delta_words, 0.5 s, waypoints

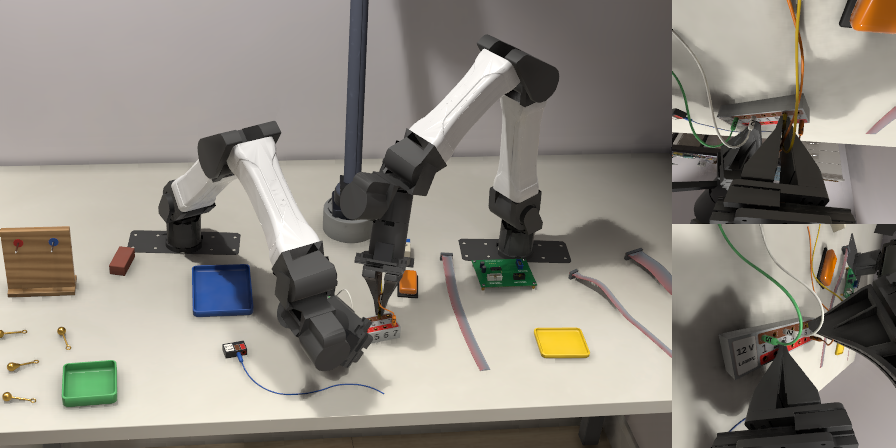R 73 1128 1399, 60 66 45, 54 -75 38, 0. L 123 1119 1439, -11 86 -50, 98 1 -20, 5. Camera 1160, 3 55 83, 100 -5 0

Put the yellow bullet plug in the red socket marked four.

R left 1 away 1 tipaway 0 L left 5 up 8 away 1 tipaway 1 ccw 38 tipright 1 close 5
